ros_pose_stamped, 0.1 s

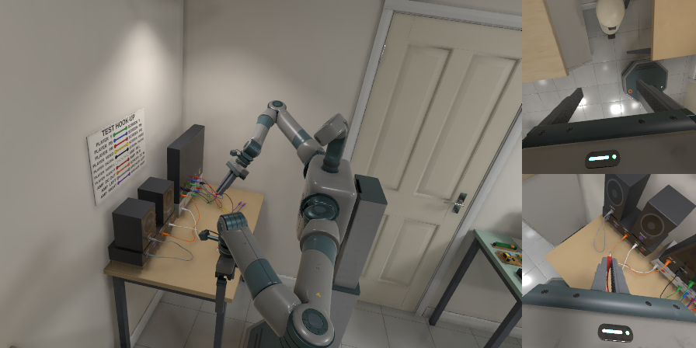R 512 -149 1119, 46 37 -81, 63 -78 0, 10. L 332 421 1116, 0 0 -100, 0 -100 0, 128. Base. Camera 209 1126 1918, 8 -88 -46, -98 -16 13
right_pose: {position: {x: 0.5122, y: -0.1494, z: 1.1194}, orientation: {x: -0.897, y: -0.317, z: -0.290, w: 0.101}}
right_gripper: {position: 0.0102}
left_pose: {position: {x: 0.3322, y: 0.4208, z: 1.1158}, orientation: {x: 1.000, y: 0.000, z: -0.001, w: 0.000}}
left_gripper: {position: 0.1280}
base: {forward: 0.0000, left: 0.0000, turn_left: 0.000}

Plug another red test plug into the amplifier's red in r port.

right_pose: {position: {x: 0.5235, y: -0.1709, z: 1.0508}, orientation: {x: -0.936, y: -0.202, z: -0.283, w: 0.059}}
right_gripper: {position: 0.0002}
left_pose: {position: {x: 0.3325, y: 0.4210, z: 1.1155}, orientation: {x: 1.000, y: 0.000, z: -0.001, w: 0.000}}
base: {forward: 0.0002, left: 0.0000, turn_left: 0.000}
